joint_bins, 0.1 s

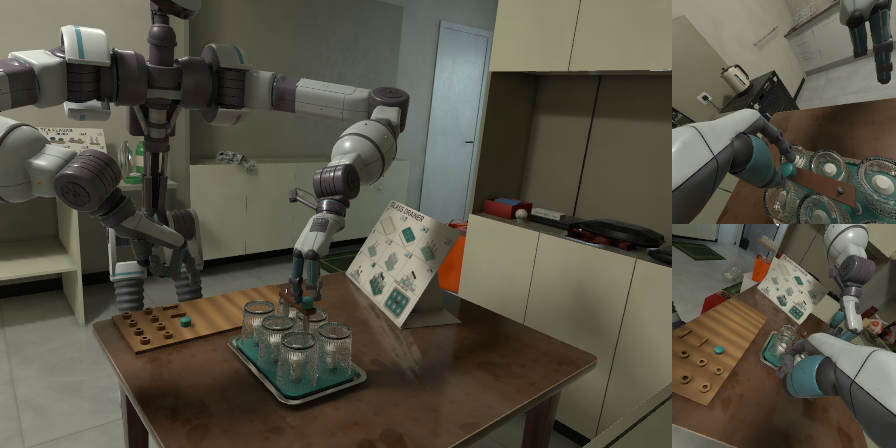R joints 84 55 -88 110 100 -52 -46, 566 -132 194, 0 -1 -100, -1 100 -1, 0, tips 44 96 117, 40 136 150, 7 50 80. L joints 99 52 -108 107 64 -32 24, 679 143 183, 4 -3 -100, -72 69 -5, 0, tips 6 -46 154, 38 -72 155, 9 -56 86. Torso joints 536. Base. Camera 1494 -330 572, -81 53 -24, 53 85 7

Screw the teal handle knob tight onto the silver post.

128 128 128 128 128 128 128 0 128 128 128 128 128 128 128 128 128 128 128 128 128 128 128 128 6 130 130 128 127 126 128 128 128 128 128 128 128 128
